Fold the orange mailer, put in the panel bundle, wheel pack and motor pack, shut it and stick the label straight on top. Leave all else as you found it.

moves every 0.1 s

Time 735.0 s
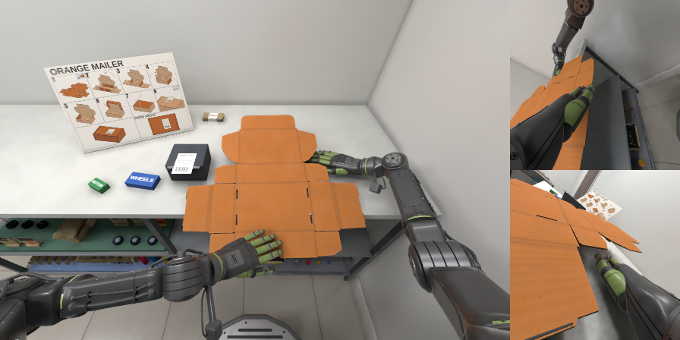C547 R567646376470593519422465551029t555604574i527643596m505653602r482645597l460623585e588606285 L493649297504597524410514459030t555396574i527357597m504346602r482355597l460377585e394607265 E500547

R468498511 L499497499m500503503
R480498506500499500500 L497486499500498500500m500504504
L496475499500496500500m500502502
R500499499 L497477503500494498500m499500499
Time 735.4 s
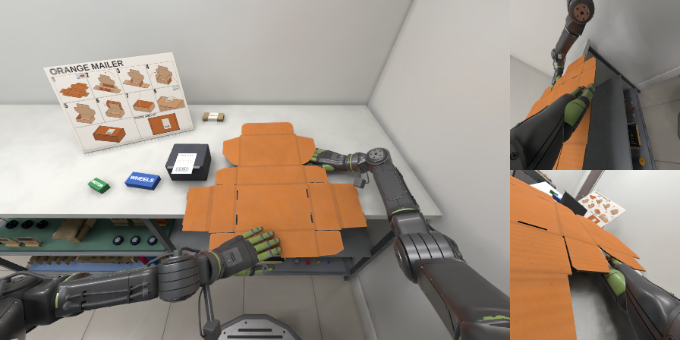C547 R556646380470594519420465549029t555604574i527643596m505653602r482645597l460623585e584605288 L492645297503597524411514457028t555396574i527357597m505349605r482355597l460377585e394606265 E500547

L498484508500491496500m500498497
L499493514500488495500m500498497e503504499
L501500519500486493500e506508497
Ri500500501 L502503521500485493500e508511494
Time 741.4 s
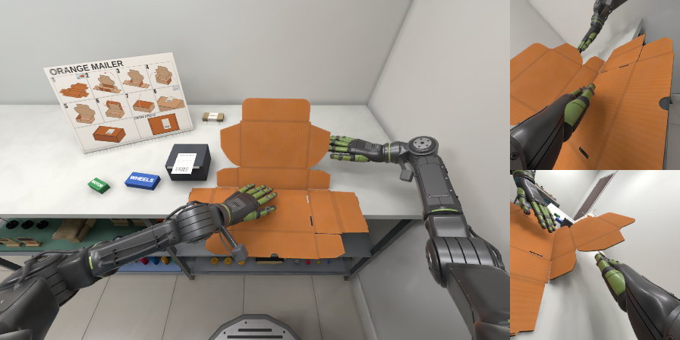C547 R575626371462590520420457542028t554604574i527642599m505653602r482645597l460623585e596601283 L496637327512598518431522431029t555396574i527356597m504348604r483356599l460377585e402606276 E500547

R533497474499503498500t501500500 L504487510496517505500i500499498
R522501466i500502497 L504487510496517505500i500500499r500499498
R510505457500499501500i500500499 L504488510496517505500m500500499
R502508452i500499501 L505487510496516505500r500501500
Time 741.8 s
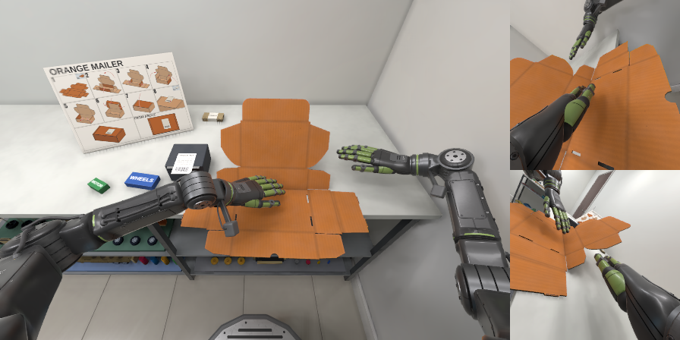C547 R585627360464591521421458544030t556604574i527645595m505653602r482645597l460623585e605605269 L498632331509599511416513447030t555396574i527356596m504347603r483354597l460377585e403595288 E500547

R499509449501498501500t501500500 L504487510496516505500r500501501
R498508454501497502500e510509457 L504487510496517505500
R498504473t499500500e506503476 L504488510496517505500
R499500492t497501500 L504489509496515504500
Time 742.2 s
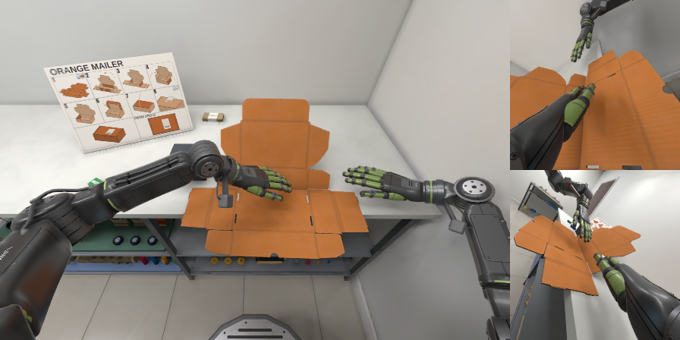C547 R585631340461590521420456541030t557603574i527644596m505653602r482645597l460623585e608610251 L500627336503600503405503470029t555396574i527357596m504347602r483355597l460377585e409586297 E500547

R499499500t496501500 L502493505497508502500
Rt499500500 L500497501
L499499499500500500500
hold
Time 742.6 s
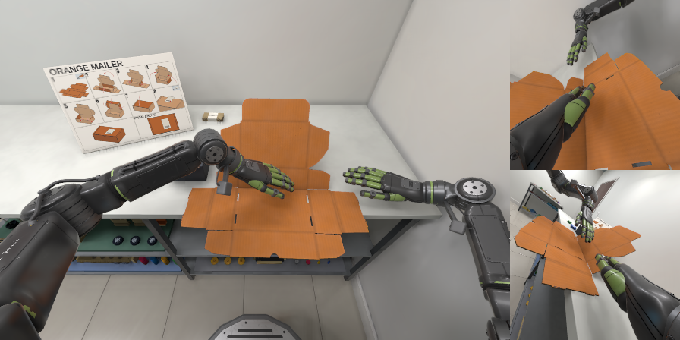C547 R585631339461590521420456541029t554604574i527644596m505653602r482645597l460623585e608610251 L500625338500600500402500480030t555396574i527357596m504347602r483355597l460377585e412585299 E500547

Rt501500500
L499499499t501500500
Lt516511504i499502502m500501501
Lt530539519i497506506m500504503r501502502l501499500
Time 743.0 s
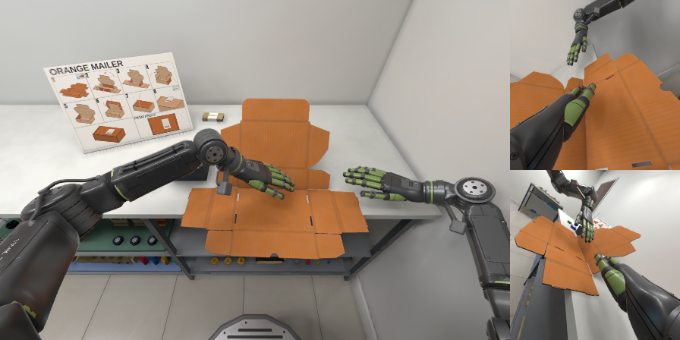C547 R585631339461590521420456541029t556604574i527644596m505653602r482645597l460623585e608610251 L500624338500600500402500480030t557397574i527357596m504347602r483355597l460377585e412585299 E500547

Lt520573534i495510509m500514507r503507505l503499499
Lt483596537i496510508m500520505r504508505l506498499
Lt439596517i497507504m500513501r503508503l507498498
Lt441565499r502504501l506499499
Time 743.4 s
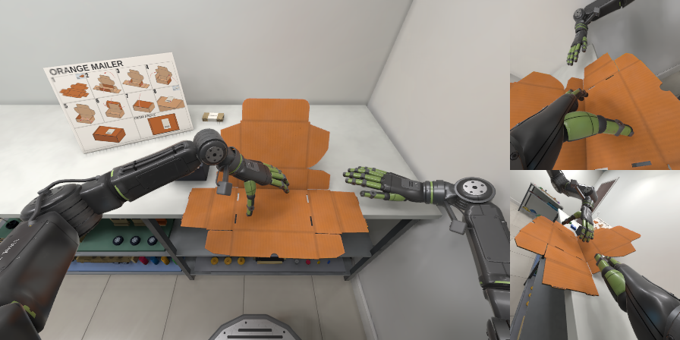C547 R585631339461590521420456541029t555604574i527644596m505653602r482645597l460623585e608610251 L500624338500600500402500480096t568486616i522368606m504366609r486363603l465376584e412585299 E500547

Lm500502499r501503501l503500500
Lt485514491r501503501
Lt495506493
Lt496503496
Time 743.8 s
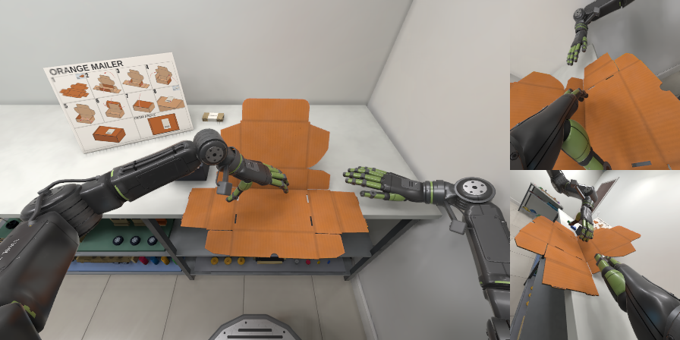C547 R585631339461590521420456541029t555604574i527644596m505653602r482645597l460623585e608610251 L500625338500600500402500480096t517536608i521370607m504369608r488369605l469375584e412585299 E500547

R498500494500499500500 Lt498496504i500507507m500508507r500508507l502505506
R496503475500497500500 L500501499500501500500t499488509i500512510m500512510r500512510l503509510
R493506457500496500500 L500503498t500489509i500513510m500512510r500513510l502509509
R492507449500495501500 L499503497501501500500t500491506i500514509m500513508r500513509l501510509
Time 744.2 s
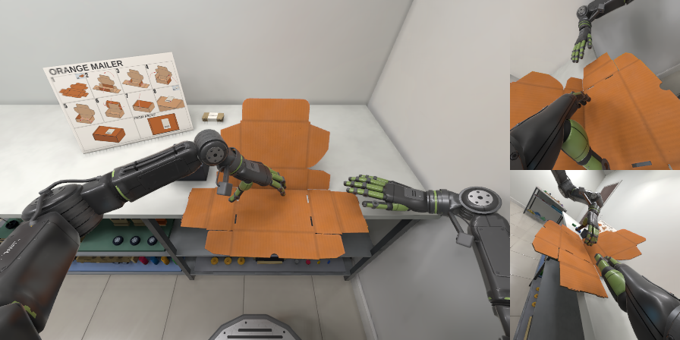C547 R584633329460590519419456538029t555604574i527644596m505653602r482645597l460623585e609611242 L501625337500600499402500481096t515527615i521381616m504380617r488380614l472383593e412585299 E500547

R491508448500494501500 L499503498501501500500t500494503i500513508m500513508r500513508l500511508
R492508449500494501500 L499504499500502500500t500496502i500512506m500512505r500512505l500510508
R492508450500494501500 L499504499t500496502i500507503m500505502r500507502l500505503
R491508450500495501500 L499503499t500494503i500504501m500504501l500503502
